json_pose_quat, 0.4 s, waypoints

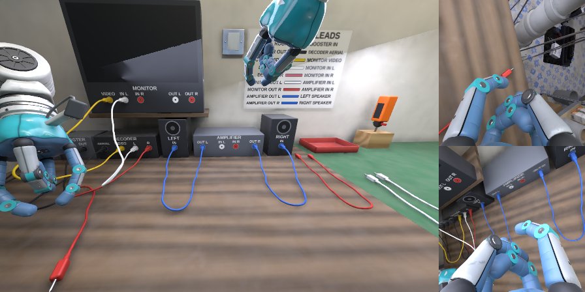R 485 -78 1083, 60 26 -76, -69 -31 -65, 0, tips 0 18 96, 15 0 123, 0 -16 68, -15 0 123. L 335 244 916, -47 -38 -79, -62 -50 61, 0, tips 0 -17 96, 16 0 123, 0 16 68, -15 0 123. Base. Head 0 20. Camera 170 0 1060, 94 0 -34, 0 -100 0
{"right": {"position": [0.485, -0.078, 1.083], "rotation": [0.292, -0.785, 0.512, -0.191], "gripper": 0.000, "thumb": [0.000, 0.018, 0.096], "index": [0.015, 0.000, 0.123], "middle": [0.000, -0.016, 0.068], "ring": [-0.015, 0.000, 0.123]}, "left": {"position": [0.335, 0.244, 0.916], "rotation": [0.289, 0.855, -0.408, -0.138], "gripper": 0.000, "thumb": [0.000, -0.017, 0.096], "index": [0.016, 0.000, 0.123], "middle": [0.000, 0.016, 0.068], "ring": [-0.015, 0.000, 0.123]}, "base": [0.000, 0.000, 0.000], "head": [0.002, 0.352]}

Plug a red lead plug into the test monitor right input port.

{"right": {"thumb": [0.000, 0.024, 0.085], "middle": [0.000, -0.017, 0.078]}, "left": {"position": [0.337, 0.241, 0.863], "rotation": [0.265, 0.796, -0.515, -0.174], "thumb": [0.000, -0.023, 0.085], "middle": [0.000, 0.017, 0.077]}}
